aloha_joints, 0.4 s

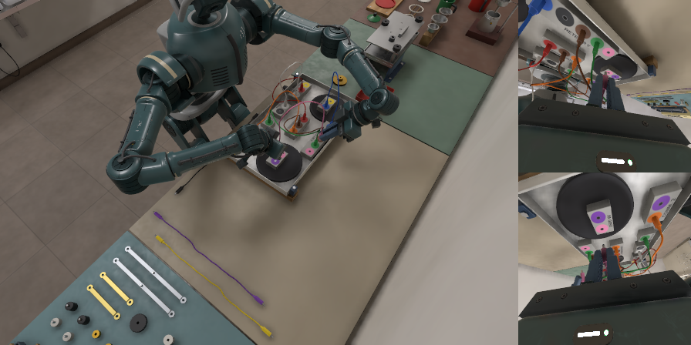R joints 96 60 -91 118 116 -61 -36, 396 -114 141, 0 61 -79, -100 1 0, 9. L joints 93 6 -87 45 128 -106 -103, 494 5 152, -54 -32 -78, 52 -85 -1, 9. Torso joints 320. Base. Camera 703 -598 924, -32 41 -86, 79 61 0
[1.626, 0.111, -1.526, 0.788, 2.228, -1.850, -1.790, 0.08, 1.682, 1.039, -1.593, 2.066, 2.021, -1.058, -0.626, 0.08, 0.320, 0.000, 0.000, 0.000]

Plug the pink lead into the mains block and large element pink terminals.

[1.570, 0.134, -1.558, 0.895, 2.235, -1.771, -1.785, 0.00, 1.619, 0.999, -1.621, 2.077, 1.966, -0.948, -0.616, 0.00, 0.320, 0.000, 0.000, 0.000]
